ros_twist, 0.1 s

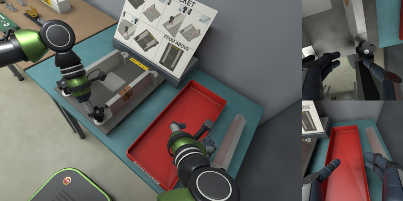R 493 -333 132, 74 -6 -67, -8 -100 0, 59, tips 0 -39 145, 12 38 146, -12 38 146. L 394 12 72, -1 0 -100, -41 -91 0, 55, tips 0 35 145, 12 -38 146, -12 -38 146. Base. Camera 237 -289 568, 52 23 -82, 55 -83 12

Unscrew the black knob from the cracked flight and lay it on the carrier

right_twist: {linear: {x: 0.000, y: 0.000, z: 0.000}, angular: {x: 0.00, y: 0.00, z: 0.00}}
right_gripper: {position: 0.059}
right_thumb: {thumb_x: 0.000, thumb_y: 0.000, thumb_z: 0.000}
right_index: {index_x: 0.000, index_y: 0.000, index_z: 0.000}
right_middle: {middle_x: 0.000, middle_y: 0.000, middle_z: 0.000}
left_twist: {linear: {x: 0.099, y: -0.048, z: 0.003}, angular: {x: 0.00, y: 0.00, z: 0.00}}
left_gripper: {position: 0.061}
left_thumb: {thumb_x: 0.000, thumb_y: 0.020, thumb_z: 0.005}
left_index: {index_x: 0.000, index_y: 0.000, index_z: 0.000}
left_middle: {middle_x: 0.000, middle_y: 0.000, middle_z: 0.000}
cmd_vel: {linear: {x: 0.000, y: 0.000}, angular: {z: 0.00}}
